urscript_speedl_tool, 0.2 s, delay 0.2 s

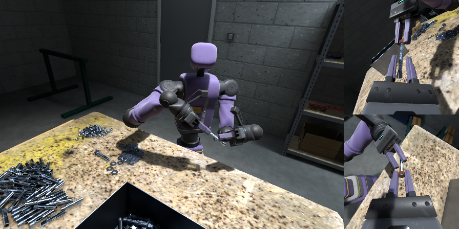R 140 369 586, 80 57 -18, -2 -28 -96, 13. L 189 397 585, -92 -9 -39, -34 68 64, 20. Camera 560, 2 47 88, 100 -4 0

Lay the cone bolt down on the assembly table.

speedl(in_tool([0.000, 0.000, 0.000, 0.00, 0.00, 0.00]), a=5) # right
rq_move(253) # right
speedl(in_tool([-0.057, -0.001, -0.049, 0.00, 0.00, 0.00]), a=5) # left
rq_move(180) # left
